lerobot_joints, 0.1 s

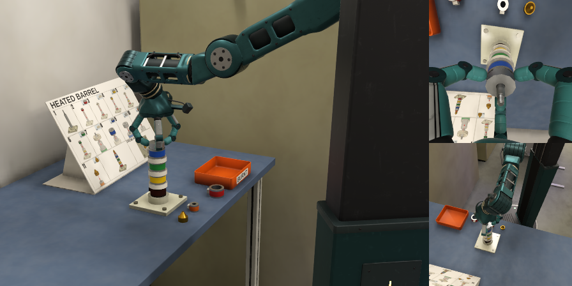R joints -60 53 36 -37 -104 -69, 393 424 169, 0 0 -100, -57 82 1, 43, tips 0 -30 136, 26 15 136, -26 15 136. Torso joints 840. Base. Camera -1011 436 652, 94 -11 -32, -12 -99 0
{"j1.pos": -60.4, "j2.pos": 52.6, "j3.pos": 35.5, "j4.pos": -36.6, "j5.pos": -104.3, "j6.pos": -68.7, "grip.pos": 29, "thumb_x.pos": 0.0, "thumb_y.pos": -30.2, "thumb_z.pos": 136.0, "index_x.pos": 25.9, "index_y.pos": 15.0, "index_z.pos": 136.0, "middle_x.pos": -25.8, "middle_y.pos": 14.9, "middle_z.pos": 135.9, "t1.pos": 839.7, "forward.pos": 0.0, "left.pos": 0.0, "turn_left.pos": 0.0}

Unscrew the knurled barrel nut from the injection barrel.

{"j1.pos": -60.4, "j2.pos": 52.8, "j3.pos": 35.0, "j4.pos": -36.6, "j5.pos": -103.8, "j6.pos": -68.9, "grip.pos": 26, "thumb_x.pos": 0.0, "thumb_y.pos": -25.2, "thumb_z.pos": 136.0, "index_x.pos": 22.9, "index_y.pos": 13.0, "index_z.pos": 136.0, "middle_x.pos": -22.8, "middle_y.pos": 12.9, "middle_z.pos": 135.9, "t1.pos": 839.7, "forward.pos": 0.0, "left.pos": 0.0, "turn_left.pos": 0.0}
